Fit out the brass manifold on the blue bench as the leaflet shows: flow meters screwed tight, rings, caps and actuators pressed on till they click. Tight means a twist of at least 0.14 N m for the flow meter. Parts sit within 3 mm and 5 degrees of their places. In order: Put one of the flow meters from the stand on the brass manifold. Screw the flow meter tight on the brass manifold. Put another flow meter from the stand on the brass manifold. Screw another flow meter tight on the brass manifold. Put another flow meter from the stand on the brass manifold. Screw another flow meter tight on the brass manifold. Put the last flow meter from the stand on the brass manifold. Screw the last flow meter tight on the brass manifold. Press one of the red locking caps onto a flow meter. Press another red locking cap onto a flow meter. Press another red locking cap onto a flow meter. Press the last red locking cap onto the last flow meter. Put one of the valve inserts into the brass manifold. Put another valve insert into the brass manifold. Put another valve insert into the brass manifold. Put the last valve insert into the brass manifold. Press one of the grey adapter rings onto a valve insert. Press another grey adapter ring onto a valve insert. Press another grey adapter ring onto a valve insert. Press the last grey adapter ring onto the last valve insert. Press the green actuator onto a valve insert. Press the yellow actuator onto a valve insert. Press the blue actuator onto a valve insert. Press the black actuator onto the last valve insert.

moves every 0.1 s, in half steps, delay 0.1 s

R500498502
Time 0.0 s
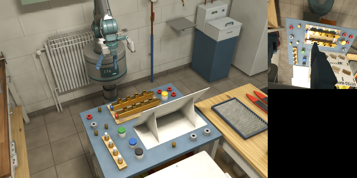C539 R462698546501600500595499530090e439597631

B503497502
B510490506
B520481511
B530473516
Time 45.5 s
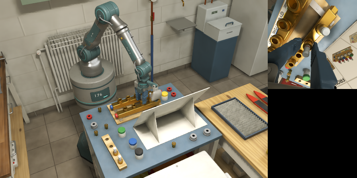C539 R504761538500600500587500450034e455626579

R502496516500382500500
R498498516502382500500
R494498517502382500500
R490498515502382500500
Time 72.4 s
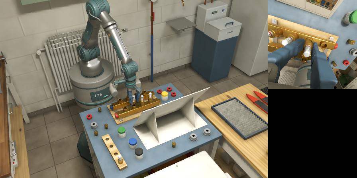C539 R485757532500600500409500458026e443621579

R496524503
R498512502
R498502502500508500500
R497502506500548500500
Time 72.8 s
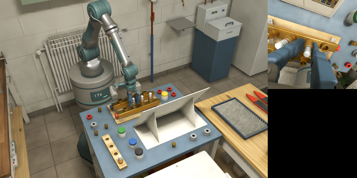C539 R484760532500600500408500460026e445622577

R497502510500592500500
R498502514500614500500
R500502514500618500500
R504502512500616500500
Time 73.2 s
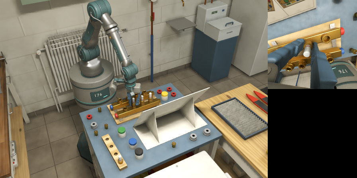C539 R484760535500600500406500535026e445622578

R506502511500616498500
R507502509500618498500
R507502507500618498500
R509502505500616498500
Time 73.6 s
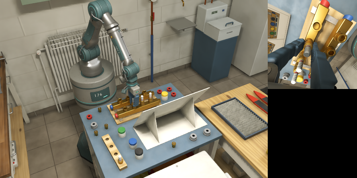C539 R487760537500600500466500594026e446622579

R508502503500616498500
R508502501498618498500
R508502499498618500500
R506502497498618500500
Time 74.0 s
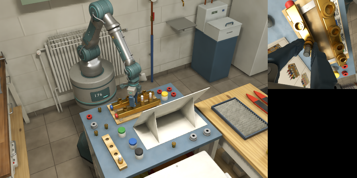C539 R489760536500600501550500586026e447623579

R503502495498618500500
R501500494498618500500
R499500492498618500500
R497500492498618500500
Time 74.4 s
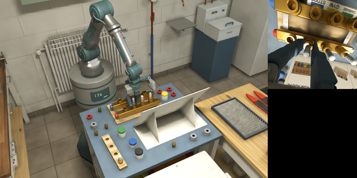C539 R491761534501600501599499517026e447623577

R495500493498618502500
R493500493498618502500
R491500495498618502500
R490500497498618502500
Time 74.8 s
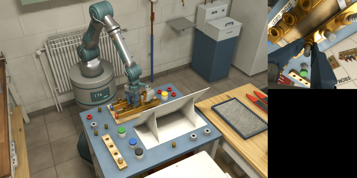C539 R490761531501600500576499435026e447624576

R488500498498618502500
R486500502500618502500
R486500504500616502500
R487500506500616502500
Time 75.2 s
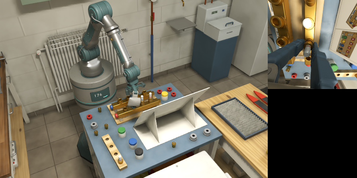C539 R487761530501600500499500400026e446623576

R489500508500610502500
R493500507500570502500
R497500505500526502500
hold
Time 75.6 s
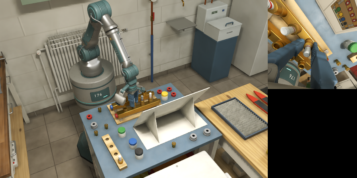C539 R486761531501600499449500414026e445623576

hold
R498498502500500500500
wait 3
R498498502500500500510
R498498502500500500508
hold
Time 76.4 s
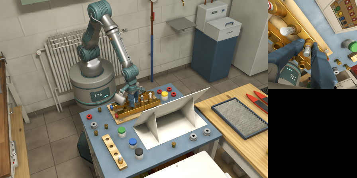C539 R485761531501600500449500414036e445623576

hold
R500498502500496500500
R504498499500460502500
R507498495502414502500
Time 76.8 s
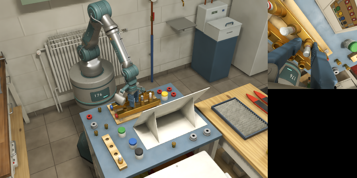C539 R485761531500600500453500412034e445623576

R514498496502388500500
R514498500500382498500
R513496504500382498500
R511496509500382500500
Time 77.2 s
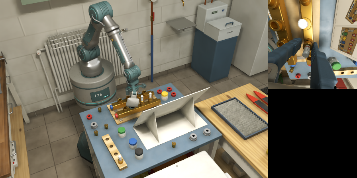C539 R489761530500600500532500405034e447624576

R512498511500382500500
R510498513502382500500
R504498516502382500500
R500498516502382498500
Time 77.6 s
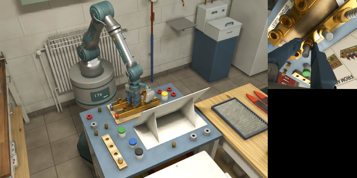C539 R491761532499600500594501466034e448624577

R498496516502384498500
R494496517500384500500
R490498517500382500500
R488498514502382500500
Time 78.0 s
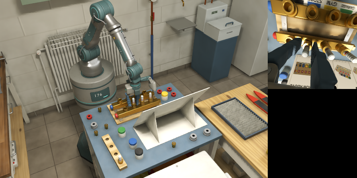C539 R491761536500600499586500551034e448623579

R485498510502382500500
R483498506502382500500
R482498504500382500500
R482498502500384500500
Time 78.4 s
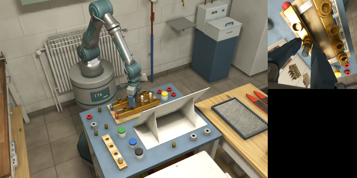C539 R488761537500600500514500599034e446622580

R482496498500384500500
R483496494500386502500
R489498495500422502500
R497500496500468500481
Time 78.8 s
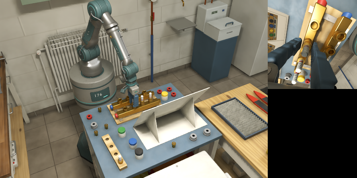C539 R485760537500600500436500577034e444621579

R500498498500494500500
hold
hold
hold
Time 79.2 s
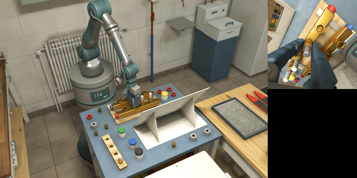C539 R485761536500600500431500572026e445622579

hold
R497498505500504500500
R501498506500540500500
R505498507500588500500
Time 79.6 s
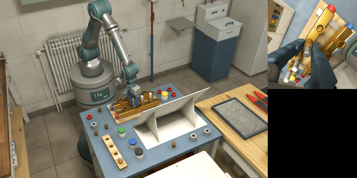C539 R485761536500600500440500580026e445622579

R509498507498614500500
R511498505498618500500
R510498503498618498500
R510498499498618498500
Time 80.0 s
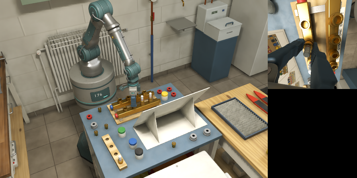C539 R488761537499600501521500598026e447622579

R510498497498620498500
R507498495498620498500
R505498491496618501500
R503498490496618501500
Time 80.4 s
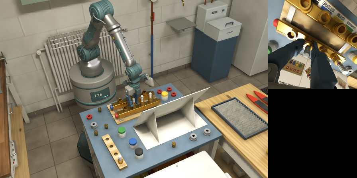C539 R490761535500600501589499545026e447623578

R499498490498620500500
R497498490498620502500
R493498491498618502500
R491498491498618502500
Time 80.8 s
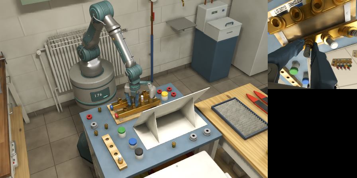C539 R490761532501600501591499459026e447624577

R487498494498618502500
R485498496498618502500
R484498498501618504500
R484498500501620504500
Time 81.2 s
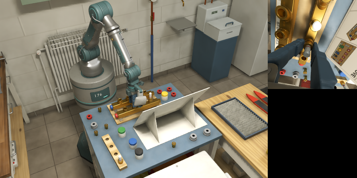C539 R488761530501600500526500403026e446624576

R482498504500618502500
R485498506500614502500
R489498506500578502500
R493498505500532502500
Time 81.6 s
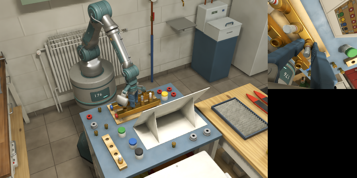C539 R486761531501600499451500413026e445623576

hold
hold
R496498503502500502510
R496498503502500502508
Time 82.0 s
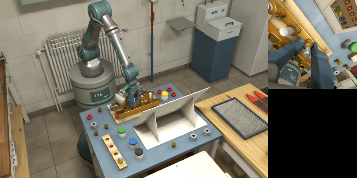C539 R486761531500600500448500414026e445623576

hold
hold
R498498502500496500500
R504498499500460500500
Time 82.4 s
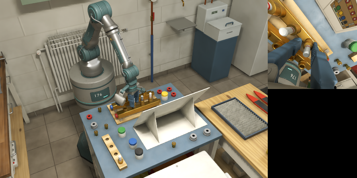C539 R485761531500600500449500414034e445623576

R509498495500414500500
R513498494500388500500
R514498498500382498500
R513496504500380498500
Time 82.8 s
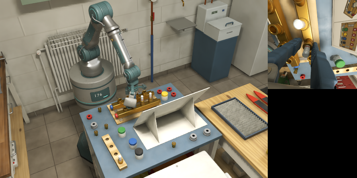C539 R488761530500600500521500402034e447624575

R513496508500382500500
R512496513500382500500
R508498513502382498500
R504498514502382498500
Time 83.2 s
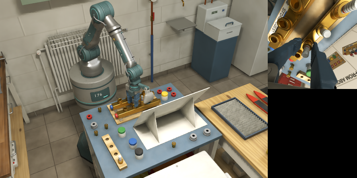C539 R491761532500600500590500456034e448624577

R502498516502382500500
R498496518500384500500
R494498519500384500500
R490498515502382500500
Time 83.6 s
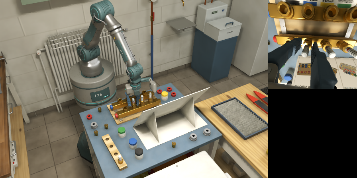C539 R491761535500600499591500541034e448623578

R487498512502382500500
R483498510502382500500
R483498508502382500500
R482496504500382500500
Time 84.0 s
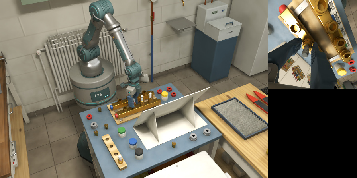C539 R488761537500600500525500597034e447622579

R482496502500382500500
R482498498500384500500
R483498494500386500500
R489498493500422502500
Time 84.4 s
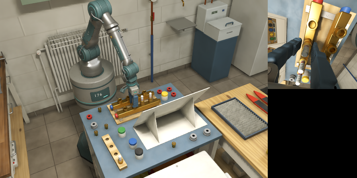C539 R485761537501600500442501581034e445621579

R497498496500468502481
hold
R500498500
hold
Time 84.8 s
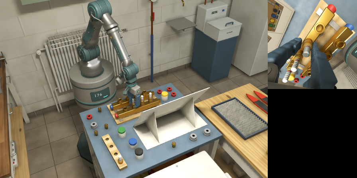C539 R485761536500600500431500572027e445622579

hold
hold
R496496503500504498500
R501496504498540498500
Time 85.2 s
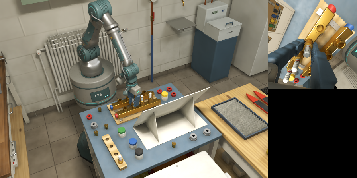C539 R485761536500600501432499573026e445622579

R505498507498588498500
R509498507498614498500
R511498505498618498500
R510498501498618498500
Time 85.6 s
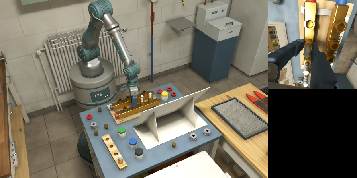C539 R487761537499600500499500600026e446622579

R510496499498620498500
R508498497498620498500
R507498493498620500500
R505498491498620500500
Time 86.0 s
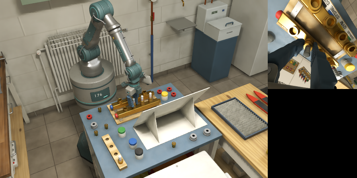C539 R490761535500600501577499563026e447623578

R503498492496618501500
R499498490496618503500
R497498490498618502500
R493496491498618502500
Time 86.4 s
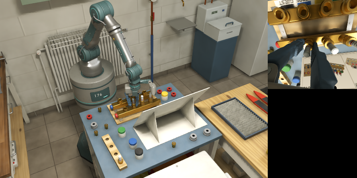C539 R491761533501600500598499480026e448624577

R491496491498618502500
R489496493500620502500
R487496496500620502500
R486496498500618502500
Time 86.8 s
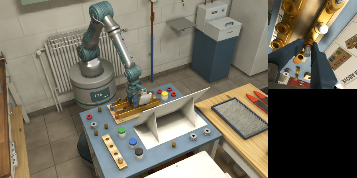C539 R489761530501600500546500411026e447624576

R486496500500618502500
R484496504500618502500
R487498506500616502500
R491498505500578502500
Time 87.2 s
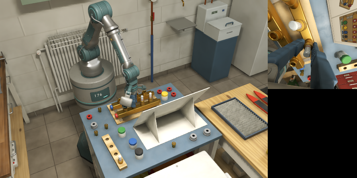C539 R486761530501600500461500408026e446623576

R494496503500532502500
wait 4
R498496502
hold
hold
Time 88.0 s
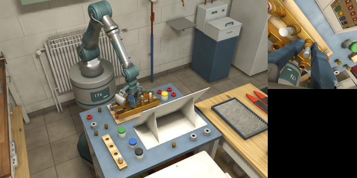C539 R486761531500600500449500414026e445623576

R498496502500500500510
R498496502500500500508
hold
hold
R500496502500482500500
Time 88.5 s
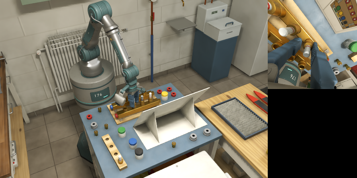C539 R486761531500600500448500414034e445623576

R506496497502436500500
R509496495502398500500
R514498496500382500500
R514498502500382500500
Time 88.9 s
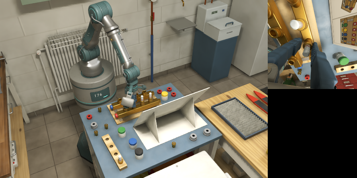C539 R488761530500600500511500401034e447624575

R513498506500382500500
R512498511500382498500
R510496513502382498500
R506496515502382500500
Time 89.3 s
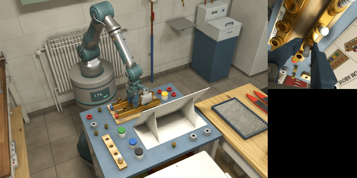C539 R491761532500600500584500446034e448624576

R502498516500382500500
R500498516500382498500
R496496517502384500500
R492498517502384500500
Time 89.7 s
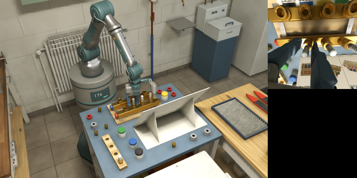C539 R491761535500600500595500531034e448623578

R490498515502382500500
R485498512502382500500
R483498508502382500500
R483498506500382500500
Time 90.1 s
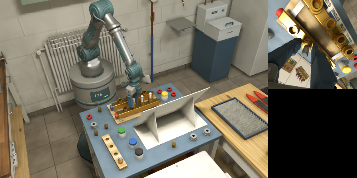C539 R489761537500600500536500593034e447622579

R482496502500382500500
R482496500500384500500
R483498496502384500500
R485498494500400502500
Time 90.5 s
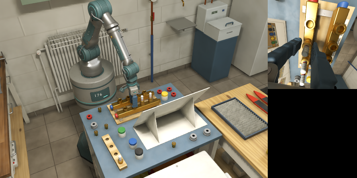C539 R485761537501600500451500587034e445621579

R493498495500446502500
R500498498500484500481
hold
hold
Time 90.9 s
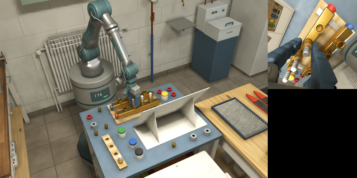C539 R485761536500600500431500572027e445622579

hold
hold
hold
R499498504498518500500
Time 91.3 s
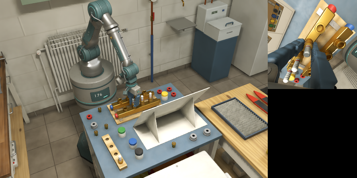C539 R485761536500600500431500572026e445622579

R503498506498562500500
R507498507498600500500
R509498507498614498500
R508498503498616498500
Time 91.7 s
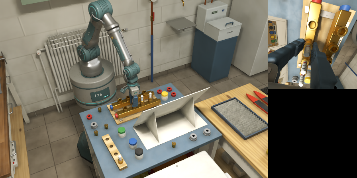C539 R487761537499600500486500599026e446622579

R508498501498616498500
R508498499498616498500
R507498495498616498500
R505498493498616500500
